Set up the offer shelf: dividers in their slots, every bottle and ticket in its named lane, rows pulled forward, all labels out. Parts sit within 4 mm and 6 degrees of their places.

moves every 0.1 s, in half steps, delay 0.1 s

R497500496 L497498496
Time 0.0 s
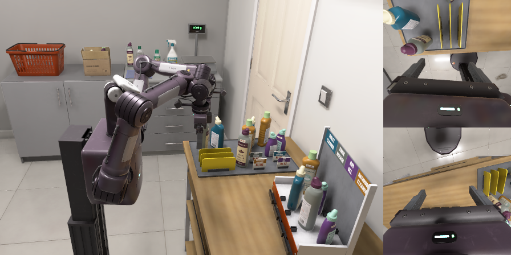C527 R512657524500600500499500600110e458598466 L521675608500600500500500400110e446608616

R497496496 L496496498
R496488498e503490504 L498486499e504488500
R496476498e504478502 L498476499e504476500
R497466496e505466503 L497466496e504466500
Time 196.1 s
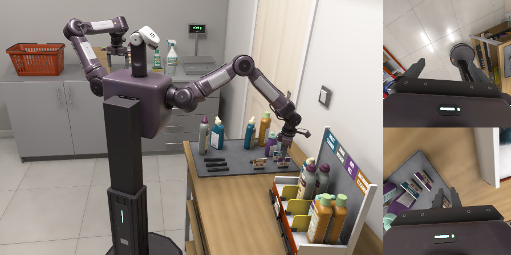C527 R624713589497600500470500405018e559597593 L392642715500600500593500464110e356575648

R521510544500464496500
R519510544502462498500
R516510541502464498500
R516508537500468498500
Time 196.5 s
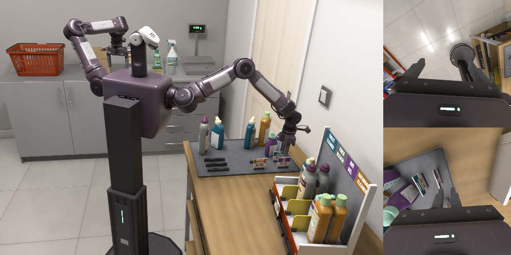C527 R629716600499600500498500400018e561602598 L392642715500600500593500464110e356575648

R513504529500476498500
R506502517502486498500e504510500
R501500508502492498500e503504494
hold
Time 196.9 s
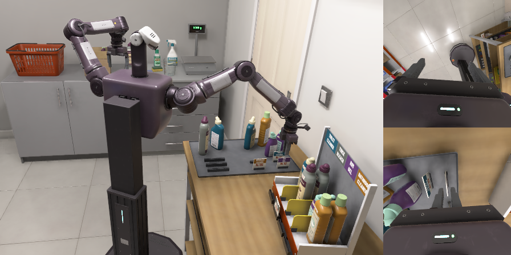C527 R632718605500600500514500401018e562605601 L392642715500600500593500464110e356576648

hold
hold
hold
hold
hold
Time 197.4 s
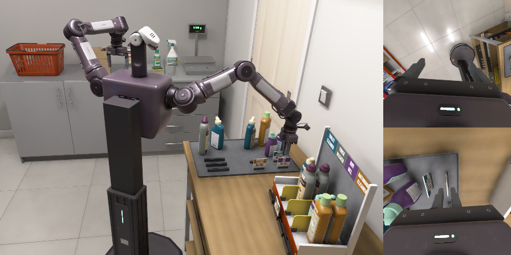C527 R632717605500600500515500401018e562605600 L392642715500600500593500464110e356576648

R496496498
hold
hold
R498506498
R498516498
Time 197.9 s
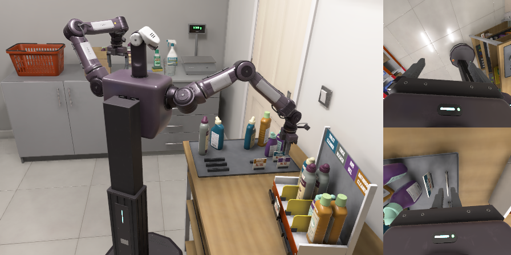C527 R631717605500600500515500401018e562605600 L392642715500600500593500464110e356576648

R498532498
R498540498e514528495
R498540498e513528493
R498534498e512526495
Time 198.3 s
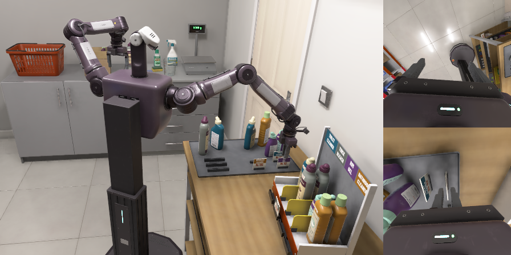C527 R631724605500600500515500401018e564609600 L392642715500600500593500464110e356576648

R496528496e510522495
R496518498e507516493
Re506510495
R498498500
